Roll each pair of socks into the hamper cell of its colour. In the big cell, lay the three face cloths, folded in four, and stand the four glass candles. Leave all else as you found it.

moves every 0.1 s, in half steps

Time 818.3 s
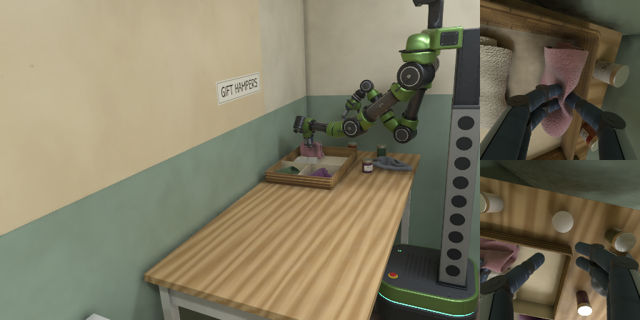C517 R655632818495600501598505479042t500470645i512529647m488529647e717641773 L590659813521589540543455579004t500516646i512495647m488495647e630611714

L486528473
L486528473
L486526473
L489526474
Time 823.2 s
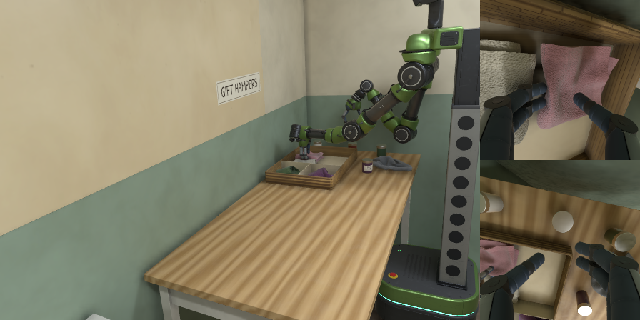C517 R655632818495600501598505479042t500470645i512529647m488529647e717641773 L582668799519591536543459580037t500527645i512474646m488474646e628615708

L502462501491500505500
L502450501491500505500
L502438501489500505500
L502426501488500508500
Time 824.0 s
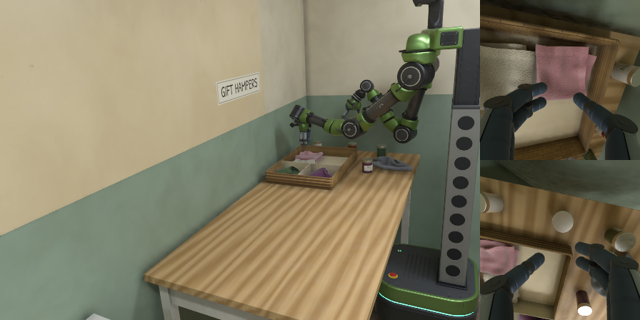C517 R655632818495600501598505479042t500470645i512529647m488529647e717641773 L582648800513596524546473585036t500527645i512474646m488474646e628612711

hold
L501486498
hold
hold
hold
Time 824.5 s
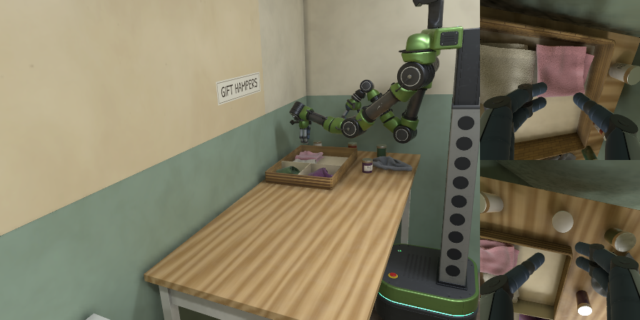C517 R655632818495600501598505479042t500470645i512529647m488529647e717641773 L582645800513596523546474585036t500527645i512474646m488474646e628611712

R498500501500498500500i500499500m500499500 L514490492499496502500t500502500i500498500m500498500
R494502502501494502500t500504499i500496499m500496499 L527482486495494504500
R489504505501490504500t500500501i500499500m500499500 L549472476491488505500
R488504508501486504500t500501500 L564464468489486505500
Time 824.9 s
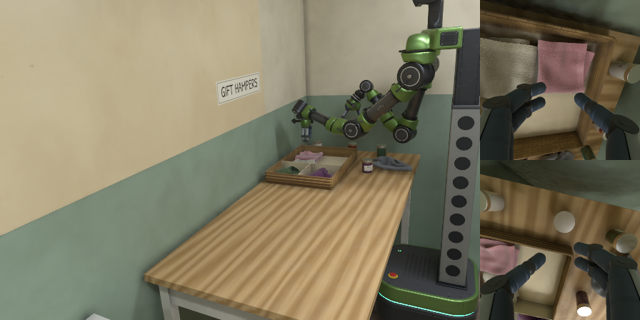C517 R654633819494600501598506481039t500471645i512527646m488527646e717641774 L585643798511597521544476587040t500529645i512472646m488472646e631614711

R484506511501482504500 L578464461489484505500
R482506511499482504500 L584470460488482503500
R482508511499482504500 L588480457488480503500
R480508512500482506500 L590486456490480503500
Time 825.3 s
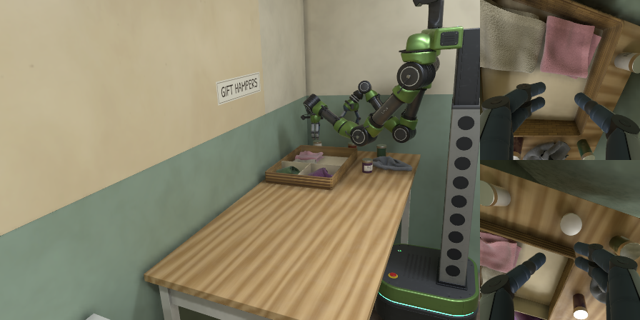C517 R651634821492600500599508491039t500471645i512528647m488528647e716641775 L598638792506599516536483592040t500529645i512472646m488472646e640622708

R480508512502482506500 L590492456490480503500
R480506512502482506500 L591494456490480501500
R482506511501482504500 L591498456490480501500
R482508511499482504500 L590498456490480501500
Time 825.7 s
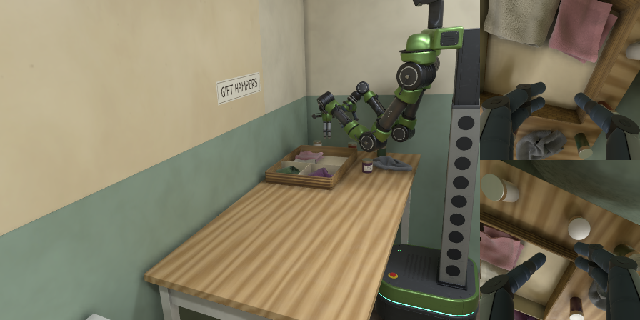C517 R648635823489599500599511500039t500471645i512528647m488528647e715640777 L612638785503599511525488596040t500529645i512472646m488472646e649629703

R482508511499480504500 L590498456492480502500
R482508511500482506500 L588498459492482502500
R484506509501484504500 L577500462492484502500
R487504506501488504500 L562500468494488500500
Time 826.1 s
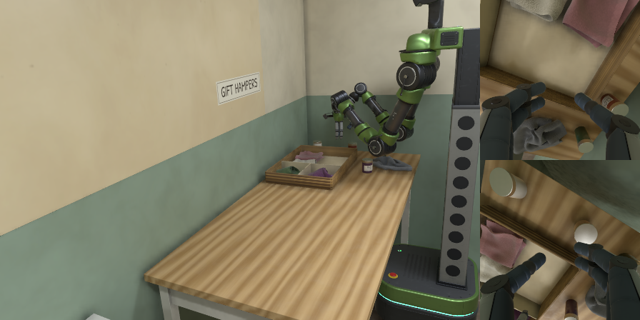C517 R645637825487599498599513510039t500471645i512528647m488528647e714640779 L626638779501600507515493599040t500529645i512472646m488472646e658634697

L538498479
R496500501501496502500 L520498488
hold
hold
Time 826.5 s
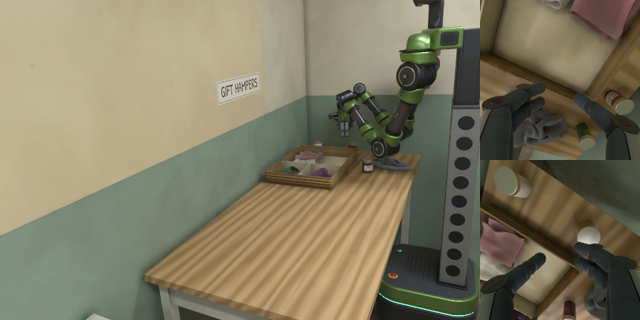C517 R644637826486599498598514514039t500471645i512528647m488528647e713639780 L630638776501600506512494599040t500529645i512472646m488472646e660635696

hold
hold
B494501500
B484503500
B472506501
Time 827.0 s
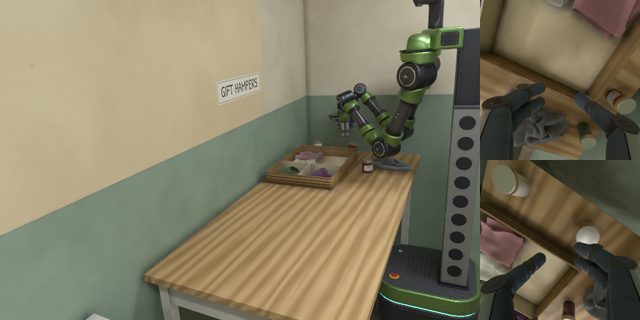C517 R645638825486599498598514514039t500471645i512528647m488528647e716639778 L632638775502600505512495599040t500529645i512472646m488472646e663635694

L509494493501500502500 B462508501
B453510501
B445512502
B440513502
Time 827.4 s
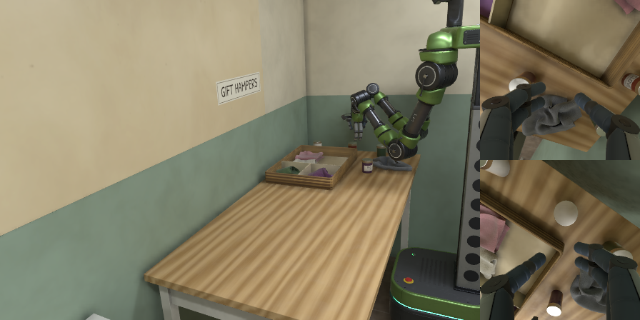C517 R661637810486599498598514514039t500471645i512528647m488528647e731639764 L648638761501600505512495599040t500529645i512472646m488472646e678635680

B438513502
B437513501
L499500498 B437513501
B440512501
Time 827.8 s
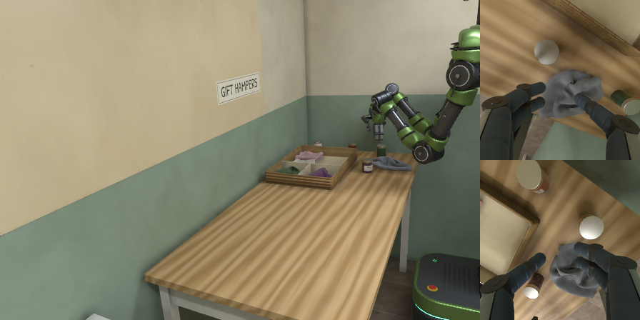C517 R682637792486599498598514515039t500471645i512528647m488528647e752639746 L669638742501600505511495599040t500529645i512472646m488472646e700635662

B446511502
B453510502
B462509501
B472506500
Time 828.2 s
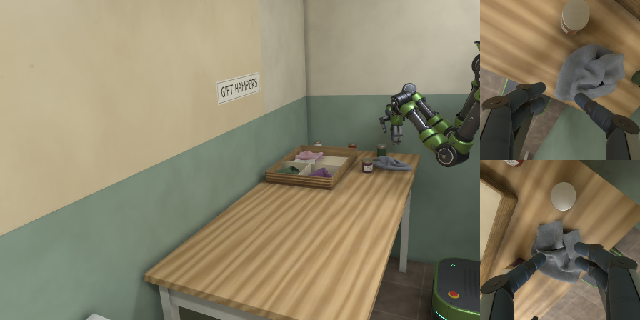C517 R698637777486599498598514515039t500471645i512528647m488528647e768639732 L686637728500600505511495599040t500529645i512472646m488472646e716635648

B483504500
hold
hold
R496502501i500499500m500499500 B500500500
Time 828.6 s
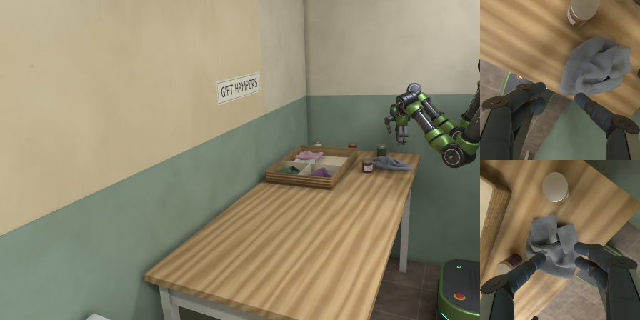C517 R701637775486599498598514515039t500471645i512528647m488528647e771639729 L689638725501600505511495599040t500529645i512472646m488472646e720635645

R496510501499498498500t500501500i500498500m500498500
R496516499501494498500t500506499i500494499m500494499
R488532501501490498500t500502500i500498500m500498500
R475548507503486495500t500507499i500494499m500494499
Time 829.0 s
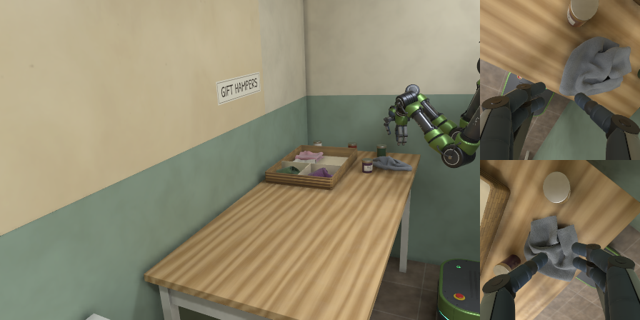C517 R700640775487599498598513518032t500475645i512524646m488524646e771639729 L689637725501600505511495599040t500529645i512472646m488472646e720635645

R468558511502482493500t500499501i500501500m500501500
R468560511502482493500m500501500
R470560511502480493500
R472562510502482493500
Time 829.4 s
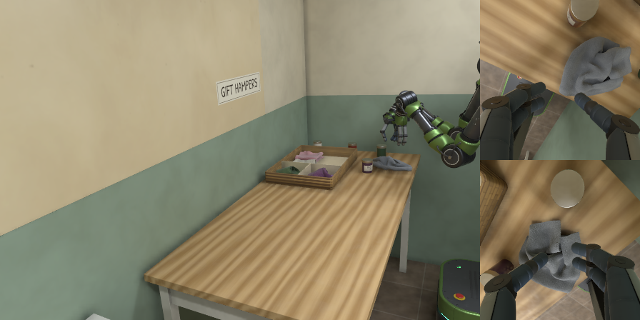C517 R695650777491600498596509527033t500474646i512524646m488524646e769639730 L689638725501600505511495599040t500529645i512472646m488472646e720635645

R476564509502486493500
R479566508501490496500
R484566509501492498500
R488566508501494498500
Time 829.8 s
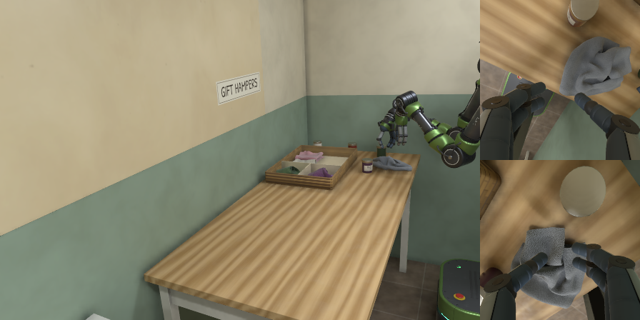C517 R691660779495600498594506534033t500474646i512525646m488525646e768638730 L689638725501600505511495599040t500529645i512472646m488472646e720635645

R491558507501496498500
R493546504501496498500
R496528501
hold
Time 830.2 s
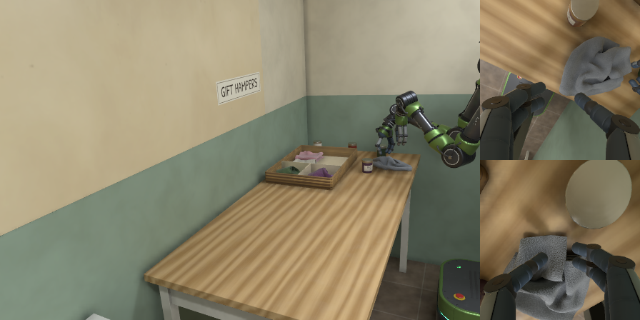C517 R690669780496600498593504536033t500474646i512525646m488525646e768638730 L689638725501600505511495599040t500529645i512472646m488472646e720635645

hold
hold
hold
R499502498
R499508498
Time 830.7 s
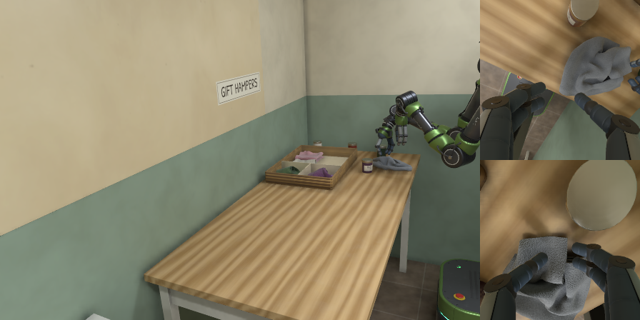C517 R690669780496600498593504537033t500474646i512525646m488525646e768638730 L689638725501600505511495599040t500529645i512472646m488472646e720635645

R501518498
R501524498
R501530498
R501530498
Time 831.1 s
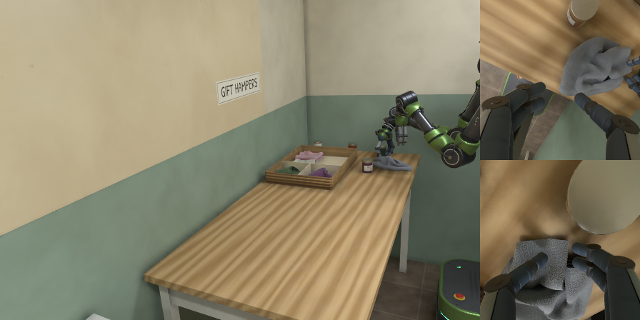C517 R690673780496600498593504537033t500474646i512525646m488525646e769639729 L689638725501600505511495599040t500529645i512472646m488472646e720635645

R501526498
R501520498
hold
hold
